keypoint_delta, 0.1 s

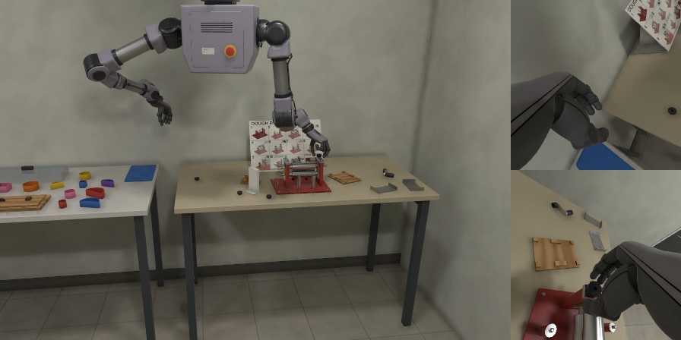R 331 660 2072, 0 100 -1, 96 0 -27, 35, tips 15 22 124, 23 72 125, 5 72 125, -11 40 66, -27 37 59. L -473 511 2149, 0 100 1, -46 0 -89, 31, tips 15 -24 124, 23 -70 125, 5 -70 125, -13 -70 121, -33 -71 109. Base. Camera 822, 0 34 94, 100 0 0

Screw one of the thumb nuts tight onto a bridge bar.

R500500499505500501496500503t500501500i500499500m500498500r500500501l500501499 L500500500498500496502500504t500500500i500500500m500500500r500500500l500500500 B500500500
